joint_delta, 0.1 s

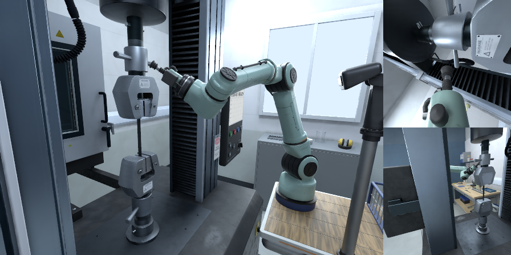R joints -45 19 29 85 37 -65 27, 666 472 610, 77 34 53, 53 10 -84, 40. Camera 276 915 541, 49 -85 -20, -86 -50 2

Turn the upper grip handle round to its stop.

R464590510371524467460500
